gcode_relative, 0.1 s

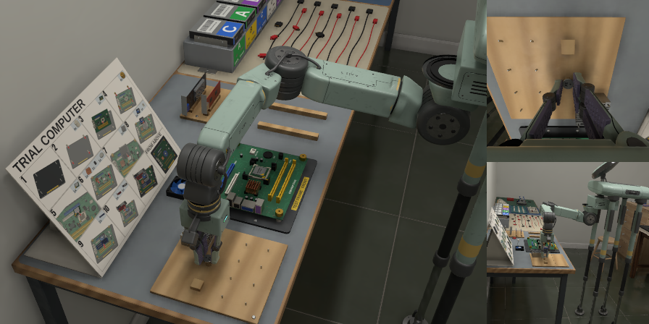R 628 408 35, 0 0 -100, 100 -1 0, 18. Base. Camera 302 1089 936, 26 -71 -65, -94 -33 -1

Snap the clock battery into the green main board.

G91 G1 X-0.2 Y-5.5 Z12.9 A0.0 B0.0 C0.0 S14.4
